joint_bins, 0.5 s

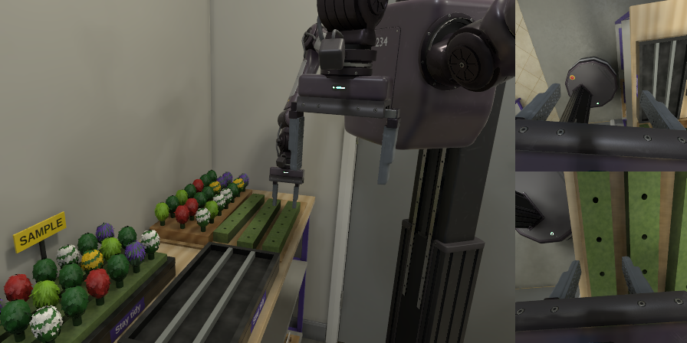R joints 37 108 -105 125 -17 -8 32, 164 -395 105, 11 17 -98, 86 -52 0, 56. L joints 157 62 -135 137 -82 31 -159, 332 258 417, 0 0 -100, 72 -70 0, 110. Torso joints 837. Base. Camera 566 690 546, -26 -93 -28, -96 26 2

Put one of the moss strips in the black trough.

120 89 115 95 151 124 130 130 128 128 128 128 128 128 128 255 128 128 128 128
